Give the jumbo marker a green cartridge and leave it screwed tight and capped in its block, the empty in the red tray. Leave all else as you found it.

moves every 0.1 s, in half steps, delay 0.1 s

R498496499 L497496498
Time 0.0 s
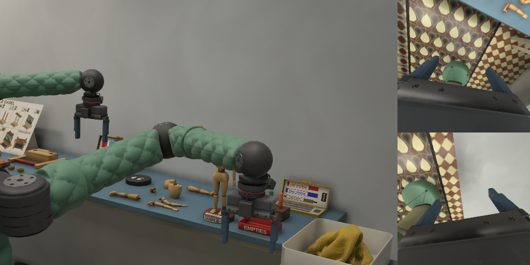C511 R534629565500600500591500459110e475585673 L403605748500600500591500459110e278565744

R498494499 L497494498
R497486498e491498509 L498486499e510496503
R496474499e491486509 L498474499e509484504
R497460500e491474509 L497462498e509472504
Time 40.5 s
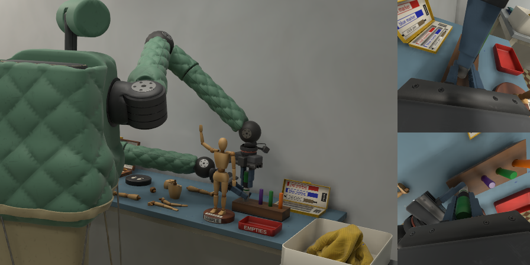C511 R553650775500600500576500436026e459515801 L556660773582541459456500410023e386622808

R497496501500384500500
R497496501500386500500e509502501
R497496501502384501500
R498496499502384501500
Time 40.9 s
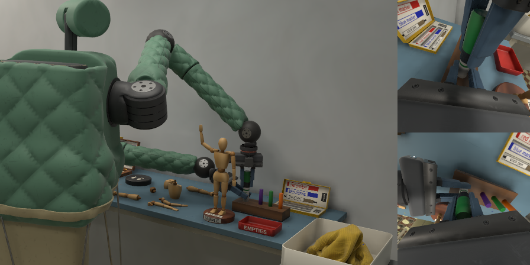C511 R553650775501600499599499512026e459514800 L556660773582540459456499410023e386622808

R497496498500386500500e510502499
R496496500500384500500
R496496500500386500500
R496496500500386500500e512500500
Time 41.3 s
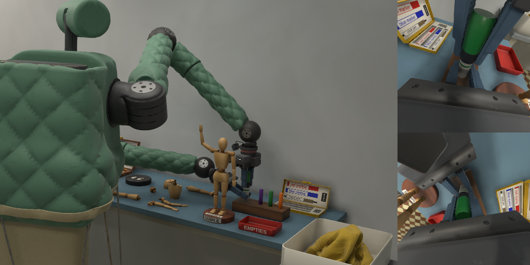C511 R553650775501600500551500586026e461511799 L556660773582540459456500410023e386622808

R497496498500386500500
R497496498500384500500
R497496498500392500500e514500499
R496494500499430502500
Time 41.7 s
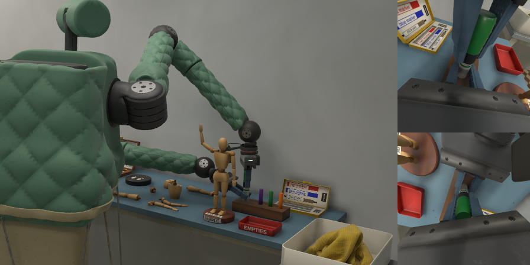C511 R553650775501600500483500599026e462509798 L556660773582541459456500410023e386622808

R497490498
R497488498502496501500
R497488498
hold
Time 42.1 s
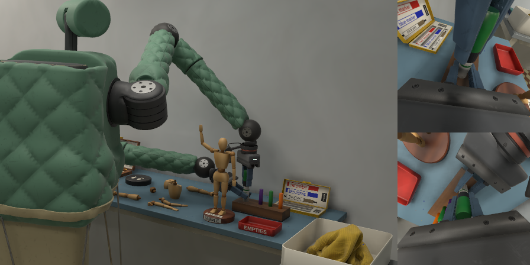C511 R553648775501600500463500593026e464506797 L556660773582541459456500410023e386622808

R497494498
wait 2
R498470496500510500500
R502446492500520500500
R523444472500528500500
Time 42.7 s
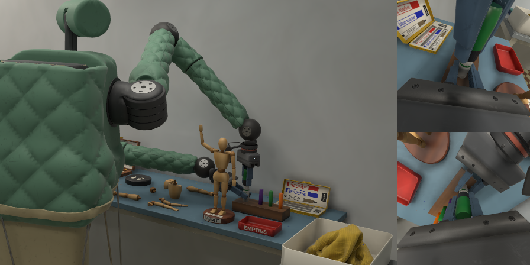C511 R553647775500600500465500594026e463506797 L556660773582541459456500410023e386622808

R549464447500534500500
R570484427499538502500
R578494421500540500500e593520499
R578498418498538499500e598522494
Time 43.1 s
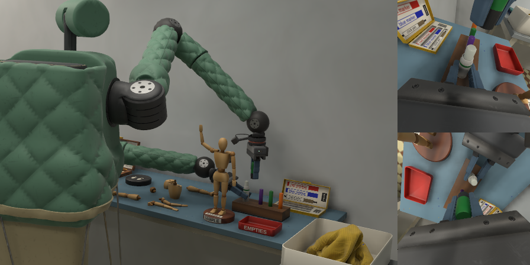C511 R562639766500600500487500599026e470503795 L556660773582541460456500410023e387622808

R574496420498538499500
R575496419500538500500
R574496420501538498500
R577498420499538497500
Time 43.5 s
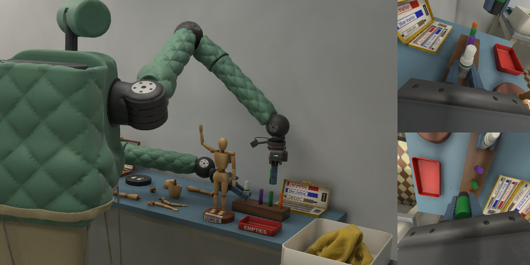C511 R578639750499600500514500599026e489505793 L556660773582541459456500410023e386622808

R572502424498536499500
R561518434500538500500
R550536446501538498500e577550487
R530564464500538500500e565566496
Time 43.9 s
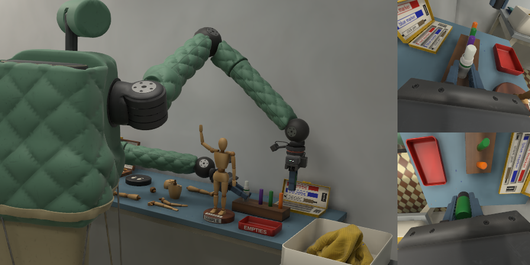C511 R593641735499600500540500592026e507510789 L556660773582541459456500410023e386622808

R514582480500538500500e552574502
R503598490498538499500e542584508
R499600497499536497500
R498582499501528498500
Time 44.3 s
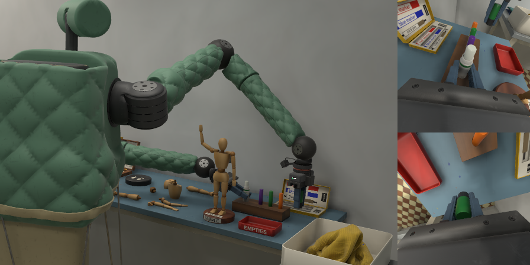C511 R597658730499600499563501577026e519522788 L556660773582541459456500410023e386622808

R497564498501522498500
R497540498
R497526498500504500520
R498512499
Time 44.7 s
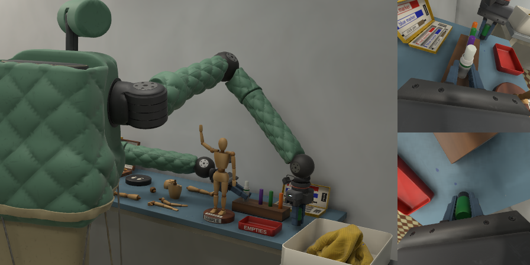C511 R597672730500600499575500566026e523533788 L556660773582541459456500410023e386622808

hold
hold
hold
hold
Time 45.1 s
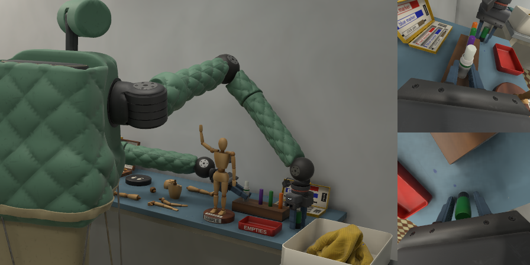C511 R597674730500600499575501566046e524534788 L556660773582541459456500410023e386622808

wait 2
R498466499
R498434499502502501500
R497406501503502502500
R497394498509502505500e489434487
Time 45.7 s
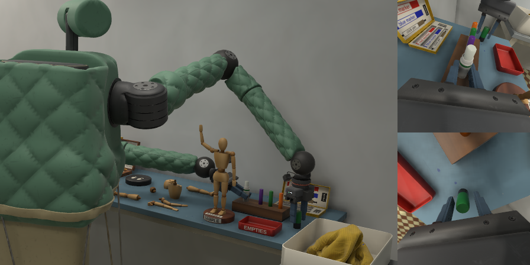C511 R597666730499600500575500566046e522530788 L556660773582541459456500410023e386622808

R495392501516502512500e510418467
R491402504524504519500
R483414513528504523500
R473426526532504525490
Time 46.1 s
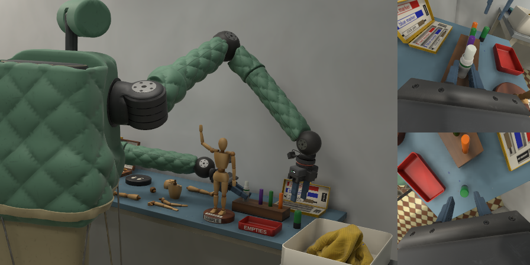C511 R596646731491599513577499564046e523512782 L556660773582541460456500410023e386622808

R452444546530502524500
R432462565528502523500
R418480577526502520500
R414492580524504519500
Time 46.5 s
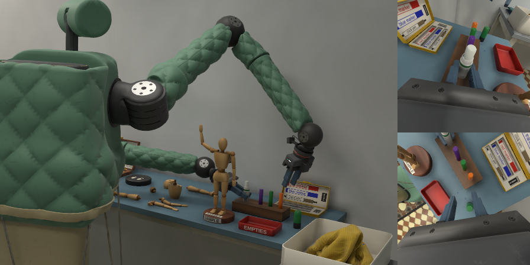C511 R586637742475591532578499563036e525498773 L556660773582541459456500410023e386622808

R412498583524504519500e493480492
R416500581522504518500e496484491
R417498579522504518500e497488494
R415498578520502517500e497494498
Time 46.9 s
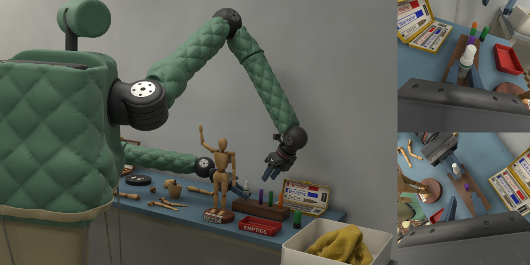C511 R569637758466581547580499560036e522491770 L556660773582541459456500410023e386622808

R424498571519502516500
R434498561518502513500
R462498533
R485498510
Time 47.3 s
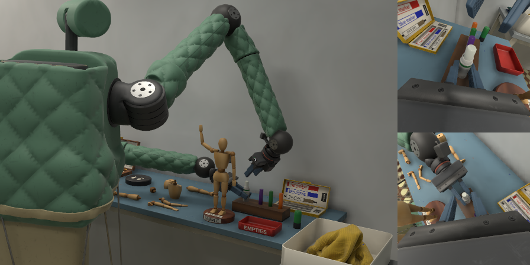C511 R555637772459571557581500559036e521488769 L556660773582541459456500410023e386622808

hold
hold
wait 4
R499498497
hold
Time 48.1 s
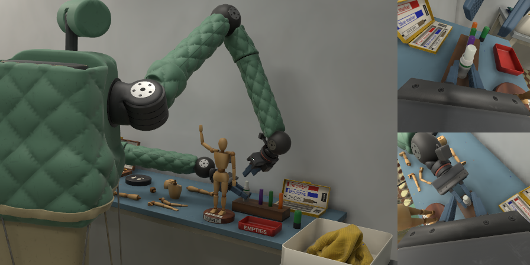C511 R554637773459571557581500559036e521488769 L556660773582541459456500410023e386622808

hold
hold
R495516504
R492536509501502503500
R491548511
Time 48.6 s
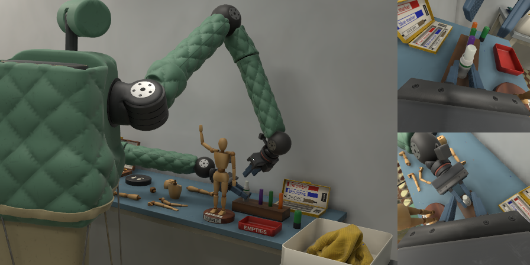C511 R554638773459571557581499559036e521489769 L556660773582541459456500410023e386622808

R492544509
R494526503
hold
R497496498
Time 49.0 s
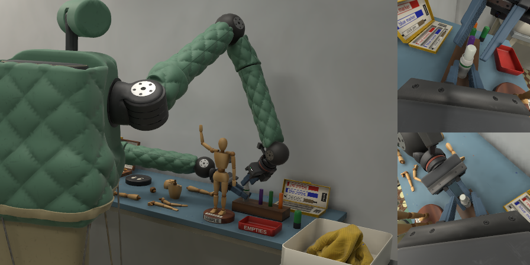C511 R553648775458570558581501558036e525496772 L556660773582541459456500410023e386622808

R498496499500500500464
hold
hold
hold
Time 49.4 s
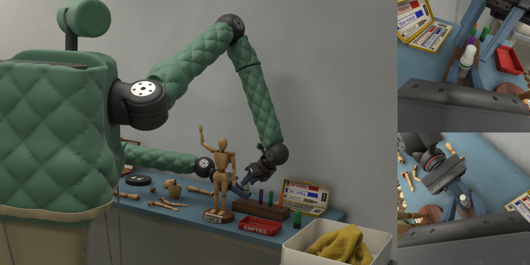C511 R553647775458570558581501558030e525496772 L556660773582541460456500410023e386622808

hold
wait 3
R497484498
R497472498
R497462498
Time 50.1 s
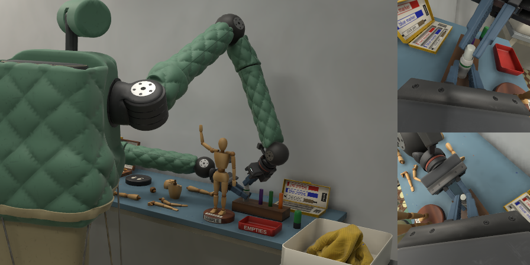C511 R553647775458570558581501558014e525496772 L556660773582541459456500410023e386622808

R498458499
R499440497
R500426496e476460486
R500418496e473454482
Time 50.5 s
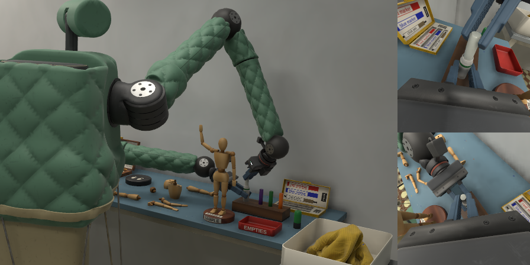C511 R553638775458571557581501558014e519487770 L556659773582540459456500410023e386622808

R499420497e471456483
R499424497e471462486
R498434499e475470488
R498460499e489488496
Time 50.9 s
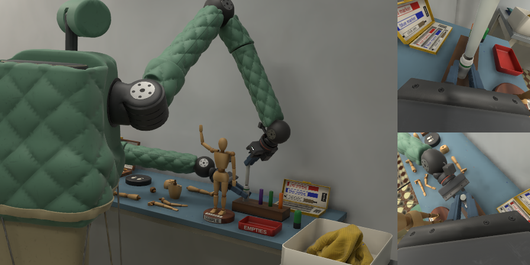C511 R553625775458570558581500558014e513478766 L556660773582541459456500410023e386622808

Re501506503
hold
hold
R505498487493508505500
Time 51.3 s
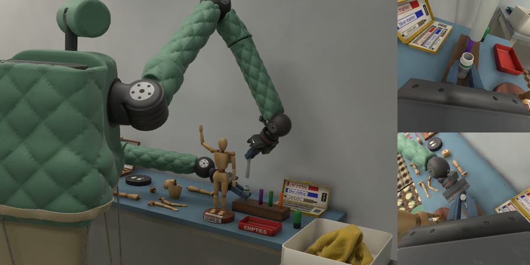C511 R553620775458570558581501558014e511475765 L556660773582541459456500410023e386622808

R511500477485516510500
R515502470480524514500
R517504466479526516500
R520506465478528515500
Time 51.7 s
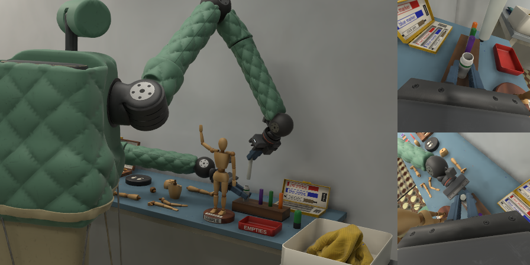C511 R556621772459572556586510550014e511476766 L556660773582541459456500410023e386622808

R520506465477526516500
R519504467477526516500
R518504464478526517500e517528515
R518504464479528516500e517528515
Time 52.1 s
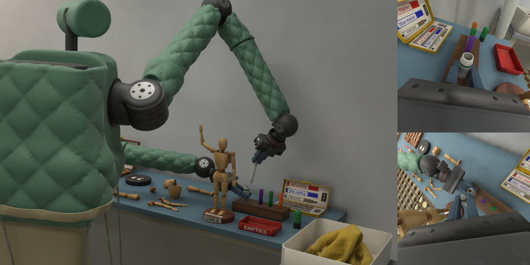C511 R560623765461576551592527529014e512479768 L556660773582541459456500410023e386622808

R518504464478528515500e514532515
R516504465478526515500e512532516
R514504464477526516500e513536517
R512504463477528516500e515536518
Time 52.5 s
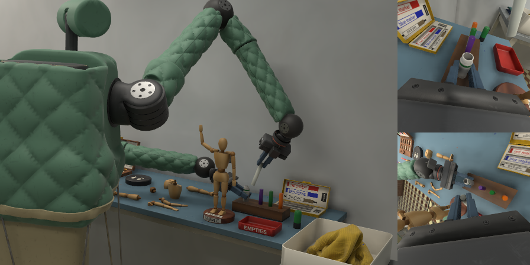C511 R564624758461579547591541506014e514483769 L556660773582541460456500410023e386622808

R512506463477528516500e515538518
R509506464477528516500e515540518
R508506463478526517500e514540520
R505506464478526517500e516538516
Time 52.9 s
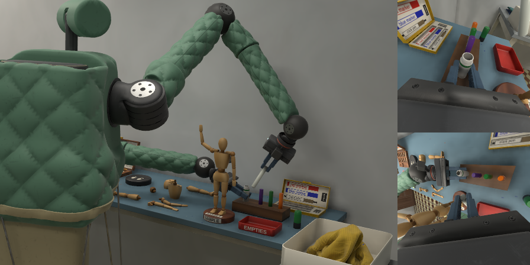C511 R567626751460582541584550481014e516488772 L556660773582541460456500410023e386622808

R503508463478526515500e516540516
R503508460477528516500e516540516
R502506462478526515500e516542516
R499508462478526517500e518544517
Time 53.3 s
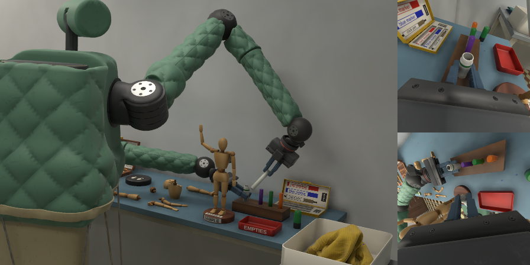C511 R568628744458583536572555458014e518493774 L556660773582541459456500410023e386622808

R497508461478526517500e519544516
R497510461477528516500e517544515
R496510463478528515500e519546511
R495512465479526516500e518546513
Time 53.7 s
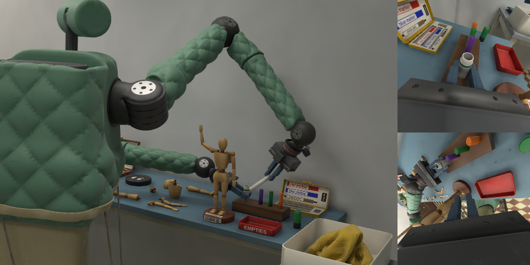C511 R569631736454583531555554436014e521499776 L556660773582541459456500410023e386622808

R493514464478526517500e521550512
R497516466477526516500e521550512
R497518466477526516500e523552511
R496522470478526515500e525556508
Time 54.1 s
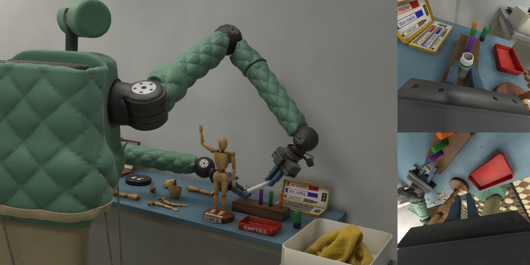C511 R568634729450582527535548420014e525507778 L556660773582541460456500410023e386622808

R495526472479528516500e524558510
R497528473479528516500e525560508
R498530476477526516500e524562507
R499534478477526516500e526564503
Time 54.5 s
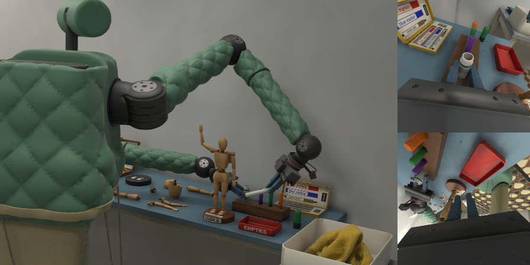C511 R568640723445580525513538408014e529516779 L556660773582541459456500410023e386622808

R499536481477526516500e527566502
R501540482479528516500e527566502
R501544482478528515500e525568501
R500544484479526516500e523564500
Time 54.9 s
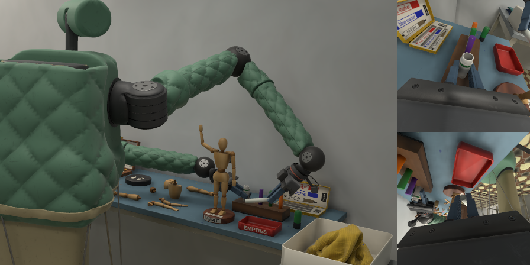C511 R568649719440576523489520403014e536531780 L556660773582541460456500410023e386622808

R501542487479526516500e526564494
R501538487480524514500e525560493
R500532488484520512500e519550495
R497518494489512507500e511534497
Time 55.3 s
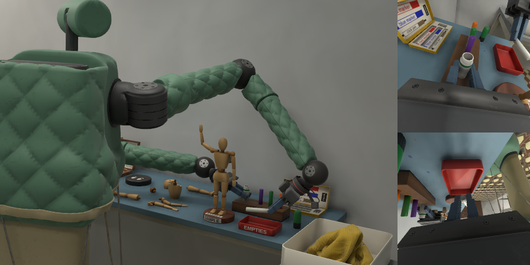C511 R569657717436573523472505404014e539539779 L556660773582541459456500410023e386622808

hold
hold
hold
R498518499
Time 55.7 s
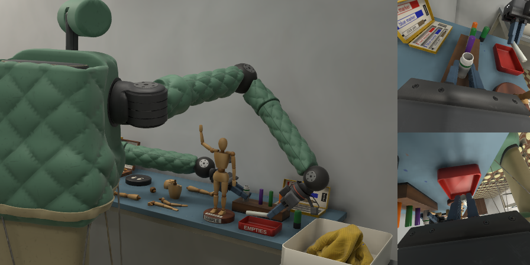C511 R569660716435572523467499406014e541542778 L556660773582541459456500410023e386622808

R498540499503500499500
R498554499
R496554500501500498512
R496532500
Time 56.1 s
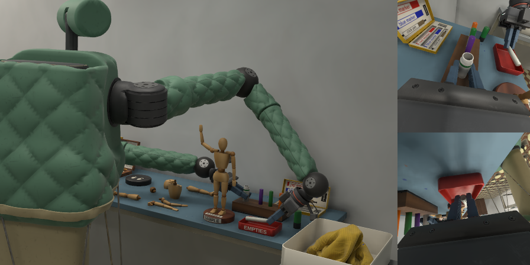C511 R569667716435572523467501406014e543547777 L556660773582541459456500410023e386622808

R496506500500500500518
hold
hold
hold
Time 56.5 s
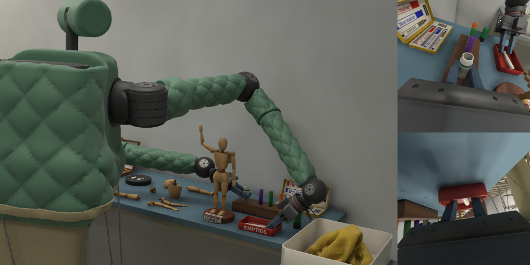C511 R568671717434572523467500406032e543550777 L556660773582541459456500410023e386622808

R500470500501494491500
R501438505500486484500
R501412510501480478500e439436537
R501402510501478475500e431430536
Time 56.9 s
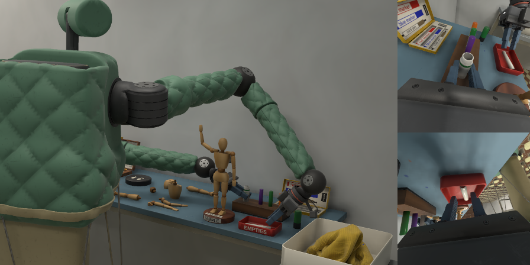C511 R569664717439576520473503404032e539545780 L556660773582541459456500410023e386622808

R503396511501476475500e420428539
R504398514501476475500e416436537
R505406524502474473500e410440536
R505420531502476473500e408452535
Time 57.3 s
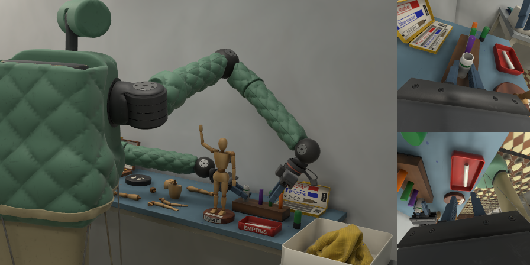C511 R570641721453588510493508401032e519525789 L556660773582541459456500410023e386622808

R507436548501476475500e403466536
R508448562499476474500e399476534
R509468577499474474500
R511480589502474473500
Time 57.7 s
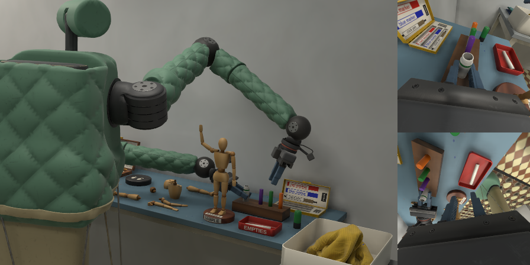C511 R572632731467594504509507401032e504519793 L556660773582541459456500410023e386622808

R511496597502476473500
R511508597502476473500e411524529
R510530582502476473500e427538527
R510548571502476473500e442550524
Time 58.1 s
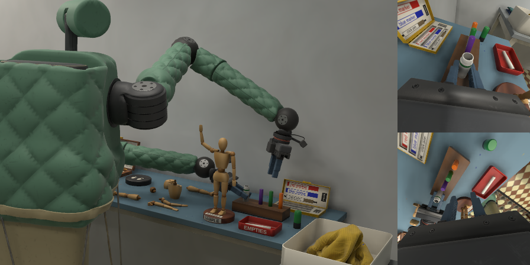C511 R574632751485599500528504404032e484520799 L556660773582541459456500410023e386622808

R509560549501480478500
R505552531501484482500
R502532513502490489500
R498510503
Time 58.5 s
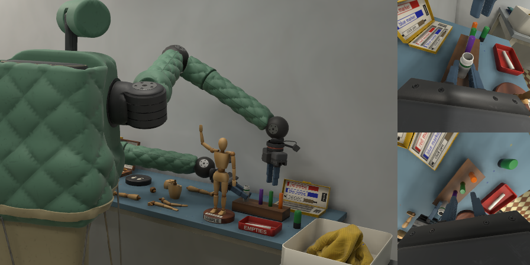C511 R576643760499600500541500409032e474528803 L556660773582541459456500410023e386622808

R499498497501500498500
hold
R498498499
R498516499
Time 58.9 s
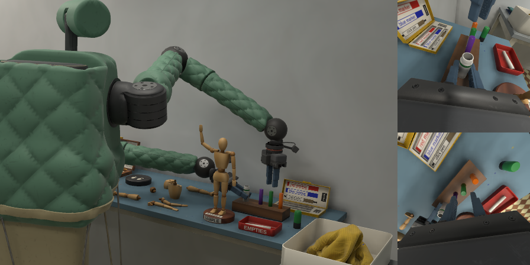C511 R576644760500600500541500409032e473529804 L556660773582541460456500410023e386622808

R499534497
R499544497
R499540497
R497526498
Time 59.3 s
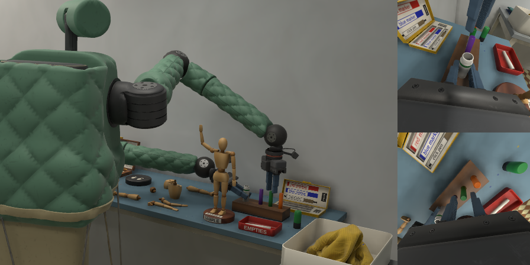C511 R576653760500600500541500409032e476535805 L556660773582541459456500410023e386622808

hold
hold
R497496498500500500468
R498496499
hold
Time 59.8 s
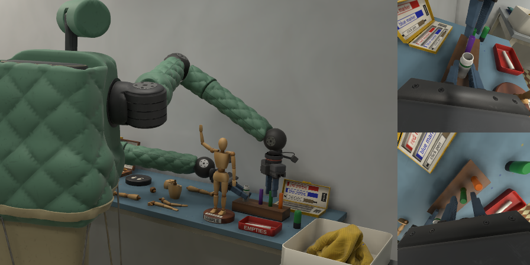C511 R576654760500600500541500409032e476536805 L556660773582541460456500410023e386622808

hold
hold
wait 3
R497468498
R497440498
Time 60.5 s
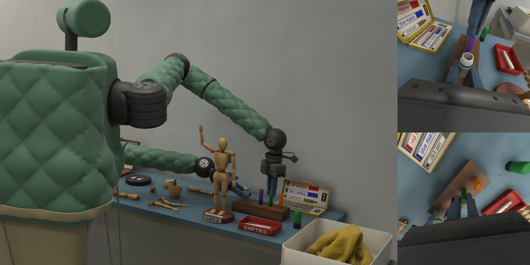C511 R576654760500600500541500409014e476536805 L556660773582541459456500410023e386622808

R498412499e483454493
R498404496e482450492
R495396501e474444489
R484408507
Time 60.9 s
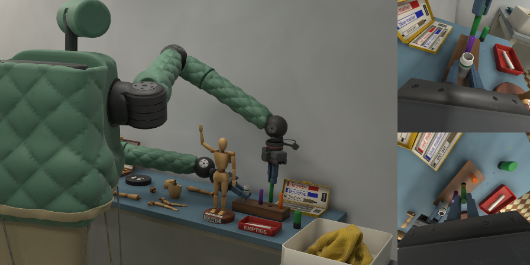C511 R576639760500600500541500409014e472526803 L556660773582541459456500410023e386622808

R455436525
R429470542
R414494552
R415500550e418488494
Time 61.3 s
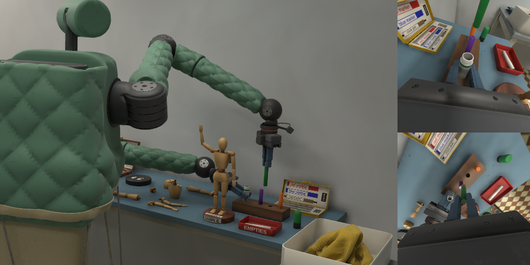C511 R568626765500600500541500409014e459519802 L556660773582541460456500410023e386622808

R433504540e451462485
R451506529e478454482
R474506513e496478491
Re500498500
